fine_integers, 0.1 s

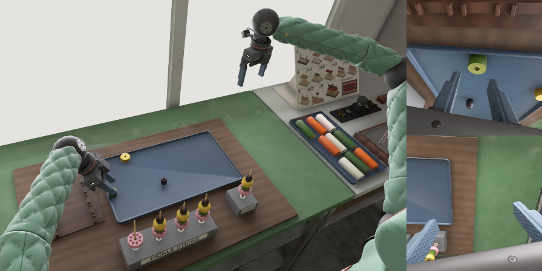R 762 -337 1198, 0 0 -100, 0 -100 0, 110. L 823 226 942, -23 -44 -87, 89 -46 0, 40. Base. Camera 208 533 1809, 48 -56 -67, -68 -72 12
76230,-33656,119756,-31415,3,33,11000,82323,22608,94209,23965,14491,-6433,4037,0,0,0

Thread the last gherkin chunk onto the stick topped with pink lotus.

76202,-33620,119775,-31430,1,29,11000,82351,22629,93785,23896,14592,-6430,4037,6,0,-4
